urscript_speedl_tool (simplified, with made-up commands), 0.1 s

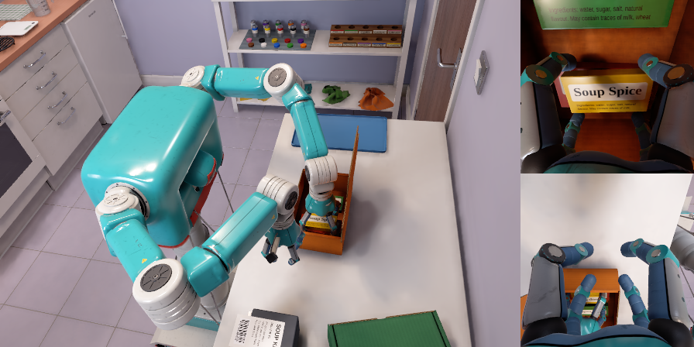R -31 837 556, 0 100 0, -49 0 87, 45, tips 0 -29 123, 29 0 123, 0 29 123, -29 0 123. L 73 943 720, -1 100 0, 87 1 49, 90, tips 0 51 123, 51 0 123, 0 -52 123, -56 0 123. Base. Camera 973, -8 71 70, 99 11 0

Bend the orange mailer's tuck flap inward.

right: speedl(in_tool([0.000, 0.000, 0.000, 0.00, 0.00, 0.00]), a=5)
right: rq_move(164)
right: set_thumb([0.000, 0.000, 0.000])
right: set_index([0.000, 0.000, 0.000])
right: set_middle([0.000, 0.000, 0.000])
right: set_ring([0.000, 0.000, 0.000])
left: speedl(in_tool([0.000, 0.000, 0.000, 0.00, 0.00, 0.00]), a=5)
left: rq_move(77)
left: set_thumb([0.000, 0.000, 0.000])
left: set_index([0.000, 0.000, 0.000])
left: set_middle([0.000, 0.000, 0.000])
left: set_ring([0.000, 0.000, 0.000])
set_base([0.000, 0.000, 0.00])
